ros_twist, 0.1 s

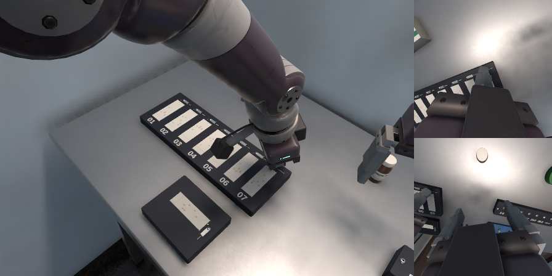R 500 -343 126, 0 0 -100, 0 -100 0, 94. L 544 -170 41, 27 -18 -95, -84 -53 -13, 0. Camera 184 -147 476, 63 20 -75, 34 -94 3

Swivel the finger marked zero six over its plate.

right_twist: {linear: {x: -0.001, y: -0.001, z: 0.000}, angular: {x: 0.00, y: 0.00, z: 0.00}}
right_gripper: {position: 0.094}
left_twist: {linear: {x: 0.073, y: 0.037, z: -0.013}, angular: {x: 0.09, y: 0.05, z: 0.00}}
left_gripper: {position: 0.000}
